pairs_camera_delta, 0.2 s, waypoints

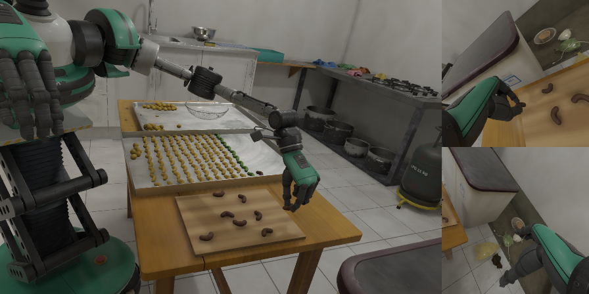R -249 -45 389, -13 90 41, 77 36 -54, 96, tips 15 -12 123, 21 106 124, 4 106 125, -13 107 122, -28 104 102. L 180 149 759, -13 90 43, -53 -42 73, 0, tips 15 -36 125, 16 -57 126, 7 -44 68, -10 -41 60, -21 -40 54. Base. Camera 490, 13 -90 -41

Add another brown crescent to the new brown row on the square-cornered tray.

R: position x=+0 y=+0 z=+0 rotation rx=+0.0 ry=+0.0 rz=+0.2 | L: position x=-17 y=-42 z=+84 rotation rx=+3.3 ry=-24.1 rz=-11.4 thumb thumb_x=+1 thumb_y=-9 thumb_z=-3 index index_x=+1 index_y=+8 index_z=-2 middle middle_x=+0 middle_y=+0 middle_z=-2 ring ring_x=+0 ring_y=+0 ring_z=+0 little little_x=+0 little_y=+1 little_z=+0 | base forward=+0 left=+0 turn_left=+0.0
